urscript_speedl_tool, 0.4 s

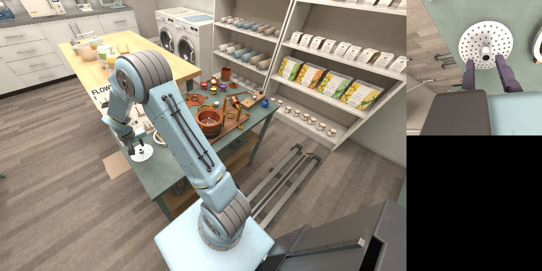R -333 593 441, 0 100 0, 76 0 65, 35. Base. Camera 642, 0 75 66, 100 0 0

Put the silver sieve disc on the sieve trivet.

speedl(in_tool([-0.014, 0.016, 0.059, 0.00, 0.00, -0.02]), a=5)
rq_move(131)
set_base([0.000, 0.000, 0.000])
